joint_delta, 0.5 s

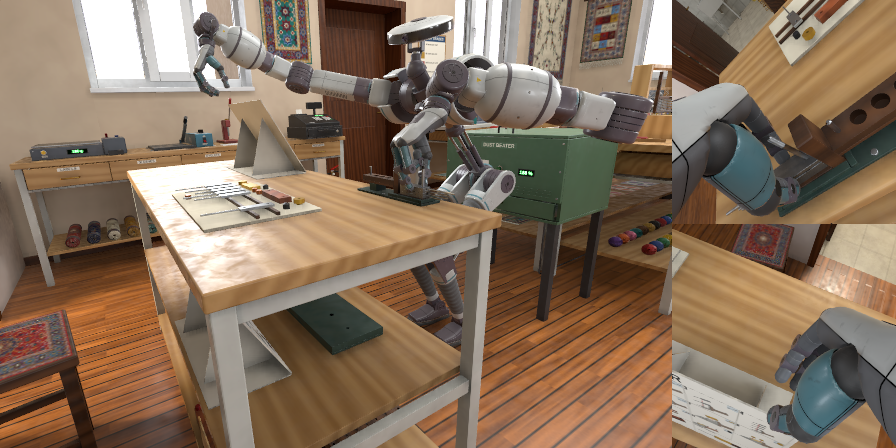R joints 141 40 -74 51 -86 108 -164, 853 -383 1149, -51 19 -84, 86 11 -50, 30, tips 21 33 153, 30 83 154, 6 83 154. L joints 2 75 43 127 57 -78 31, 575 549 866, -3 18 -98, -99 -13 1, 9, tips 22 -37 153, 23 -77 155, 9 -56 79. Torso joints 279. Camera 1108 1272 1034, -39 -88 -29, -91 42 -4

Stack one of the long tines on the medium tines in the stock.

R500500500500500500500499t500500500i500500500m500500500 L500500500500500500500505t500504500i500496500m500500500
